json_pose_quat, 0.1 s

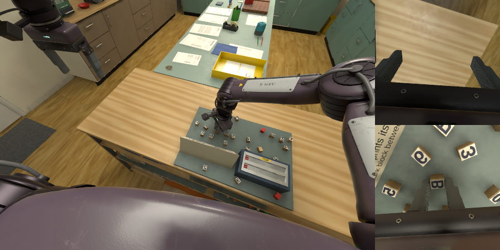R 534 -68 38, 0 0 -100, 85 53 0, 24. L 432 399 397, 0 0 -100, 0 100 0, 110. Base. Camera 126 15 661, 54 10 -83, 19 -98 0
{"right": {"position": [0.534, -0.068, 0.038], "rotation": [0.000, 0.483, 0.876, 0.000], "gripper": 0.024}, "left": {"position": [0.432, 0.399, 0.397], "rotation": [0.001, 0.000, -1.000, 0.001], "gripper": 0.110}, "base": [0.000, 0.000, 0.000]}

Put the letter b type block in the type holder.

{"right": {"position": [0.534, -0.067, 0.038], "rotation": [0.001, 0.483, 0.876, 0.000], "gripper": 0.012}, "left": {"position": [0.433, 0.399, 0.397]}}
